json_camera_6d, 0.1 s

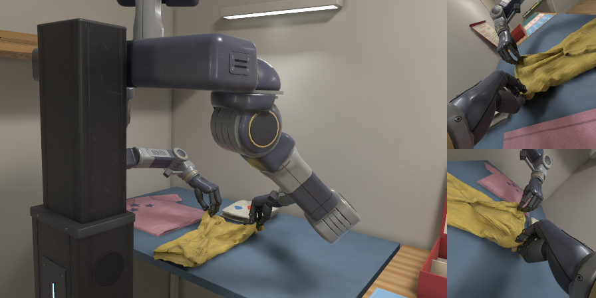R 112 250 1250, -21 92 33, -66 -38 65, 0, tips 15 47 121, 26 54 125, 3 56 125, -12 50 122, -28 52 109. L -51 228 1364, 18 98 2, -86 14 50, 0, tips 17 -49 120, 26 -58 126, 5 -57 125, -13 -52 122, -27 -54 109. Base. Camera 484, 4 -99 -16
{"right": {"position": [0.112, 0.250, 1.250], "rotation": [-0.725, 0.082, -0.684, -0.657, -0.379, 0.651], "gripper": 0.000, "thumb": [0.015, 0.047, 0.121], "index": [0.026, 0.054, 0.125], "middle": [0.003, 0.056, 0.125], "ring": [-0.012, 0.050, 0.122], "little": [-0.028, 0.052, 0.109]}, "left": {"position": [-0.051, 0.228, 1.364], "rotation": [-0.486, 0.110, -0.867, -0.855, 0.143, 0.498], "gripper": 0.000, "thumb": [0.017, -0.049, 0.120], "index": [0.026, -0.058, 0.126], "middle": [0.005, -0.057, 0.125], "ring": [-0.013, -0.052, 0.122], "little": [-0.027, -0.054, 0.109]}, "base": [0.000, 0.000, 0.000]}

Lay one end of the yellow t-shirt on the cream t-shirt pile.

{"right": {"position": [0.116, 0.250, 1.247], "rotation": [-0.737, 0.073, -0.672, -0.645, -0.374, 0.666], "gripper": 0.000, "thumb": [0.019, 0.072, 0.107], "index": [0.019, 0.036, 0.116], "middle": [0.004, 0.047, 0.120], "ring": [-0.012, 0.050, 0.122], "little": [-0.028, 0.052, 0.109]}, "left": {"position": [-0.054, 0.224, 1.367], "rotation": [-0.479, 0.118, -0.870, -0.859, 0.140, 0.492], "gripper": 0.000, "thumb": [0.020, -0.072, 0.107], "index": [0.020, -0.039, 0.117], "middle": [0.005, -0.048, 0.121], "ring": [-0.013, -0.053, 0.122], "little": [-0.027, -0.054, 0.109]}, "base": [0.000, 0.000, 0.000]}
